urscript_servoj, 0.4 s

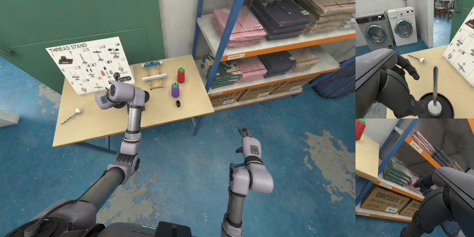R joints -22 1 137 -5 -53 4, 408 -290 119, 42 -6 -90, 90 -5 43, 96, tips 15 -12 123, 26 105 124, 5 106 125, -11 40 66, -27 38 59. L joints 24 2 97 -50 -107 103, 507 427 193, 40 28 -87, 45 -89 -8, 27, tips 15 -18 124, 23 -75 125, 5 -44 75, -11 -40 66, -27 -38 60. Torso joints 369. Base. Head 9 67. Camera 218 9 739, 39 6 -92, 16 -99 0
servoj([-0.3837, 0.0208, 2.3918, -0.0932, -0.9272, 0.0754]) # right
rq_move(0) # right
set_thumb([0.015, -0.012, 0.123]) # right
set_index([0.026, 0.105, 0.124]) # right
set_middle([0.005, 0.106, 0.125]) # right
set_ring([-0.011, 0.040, 0.066]) # right
set_little([-0.027, 0.038, 0.059]) # right
servoj([0.4256, 0.0416, 1.6926, -0.8716, -1.8751, 1.7908]) # left
rq_move(184) # left
set_thumb([0.015, -0.018, 0.124]) # left
set_index([0.023, -0.075, 0.125]) # left
set_middle([0.005, -0.044, 0.075]) # left
set_ring([-0.011, -0.040, 0.066]) # left
set_little([-0.027, -0.038, 0.060]) # left
set_torso([0.369])
set_base([0.000, 0.000, 0.0000])
set_head([0.1602, 1.1629])

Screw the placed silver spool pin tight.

set_thumb([0.015, -0.012, 0.124]) # right
set_index([0.026, 0.106, 0.125]) # right
set_ring([-0.012, 0.040, 0.065]) # right
servoj([0.4841, 0.0437, 1.5498, -0.7642, -1.9688, 2.0703]) # left
set_thumb([0.015, -0.017, 0.124]) # left
set_middle([0.005, -0.043, 0.074]) # left
set_little([-0.027, -0.038, 0.059]) # left
